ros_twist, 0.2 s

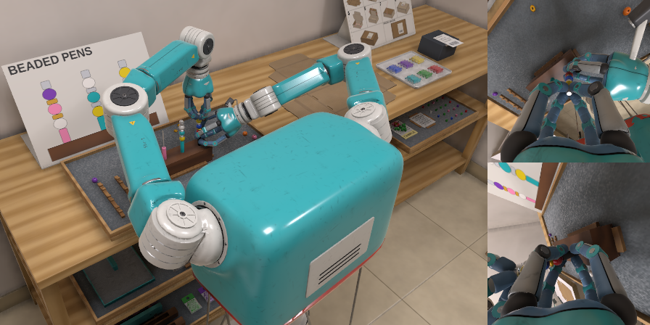R 459 -84 101, 48 69 -54, -80 9 -59, 11, tips 0 -11 123, 11 0 123, 0 14 124, -13 0 123. L 462 -79 178, -1 -1 -100, 8 -100 1, 7, tips 0 11 123, 10 0 123, 0 -10 123, -11 0 123. Base. Camera -418 564 930, 56 -52 -65, -65 -76 6

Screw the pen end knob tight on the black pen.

right_twist: {linear: {x: 0.000, y: 0.000, z: 0.000}, angular: {x: 0.00, y: 0.00, z: 0.00}}
right_gripper: {position: 0.000}
right_thumb: {thumb_x: 0.000, thumb_y: 0.000, thumb_z: 0.000}
right_index: {index_x: 0.000, index_y: 0.000, index_z: 0.000}
right_middle: {middle_x: 0.000, middle_y: 0.000, middle_z: 0.000}
right_ring: {ring_x: 0.000, ring_y: 0.000, ring_z: 0.000}
left_twist: {linear: {x: 0.000, y: 0.000, z: 0.000}, angular: {x: -0.05, y: -0.03, z: -1.95}}
left_gripper: {position: 0.000}
left_thumb: {thumb_x: 0.000, thumb_y: 0.000, thumb_z: 0.000}
left_index: {index_x: 0.000, index_y: 0.000, index_z: 0.000}
left_middle: {middle_x: 0.000, middle_y: 0.000, middle_z: 0.000}
left_ring: {ring_x: 0.000, ring_y: 0.000, ring_z: 0.000}
cmd_vel: {linear: {x: 0.000, y: 0.000}, angular: {z: 0.00}}
